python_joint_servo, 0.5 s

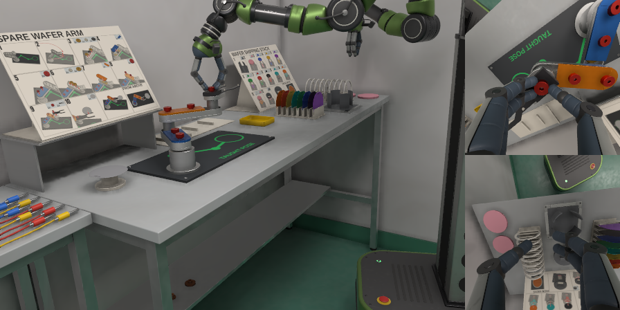R joints 40 -14 131 -38 -99 -121, 263 -461 230, 0 0 -100, 37 93 0, 31, tips 0 -25 145, 12 24 146, -12 24 147. L joints 0 30 72 -21 -69 -146, 703 257 209, -1 0 -100, 85 53 -1, 16, tips 0 17 145, 12 -16 147, -12 -16 146. Torso joints 816. Base. Camera 299 1546 403, 25 -92 -30, -97 -24 -6
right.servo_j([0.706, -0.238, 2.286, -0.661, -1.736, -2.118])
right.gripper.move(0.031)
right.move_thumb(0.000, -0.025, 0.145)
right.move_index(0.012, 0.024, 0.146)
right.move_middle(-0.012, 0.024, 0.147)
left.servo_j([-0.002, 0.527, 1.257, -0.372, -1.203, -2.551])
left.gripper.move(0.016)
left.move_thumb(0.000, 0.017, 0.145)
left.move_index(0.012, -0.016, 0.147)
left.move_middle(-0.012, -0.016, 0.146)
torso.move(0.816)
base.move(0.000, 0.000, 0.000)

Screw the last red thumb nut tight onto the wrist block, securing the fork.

right.servo_j([0.705, -0.238, 2.285, -0.661, -1.736, -2.117])
right.move_index(0.012, 0.024, 0.147)
left.servo_j([0.034, 0.493, 1.307, -0.146, -1.109, -2.924])
left.gripper.move(0.001)
left.move_thumb(0.000, 0.008, 0.141)
left.move_index(0.012, -0.008, 0.144)
left.move_middle(-0.012, -0.012, 0.145)
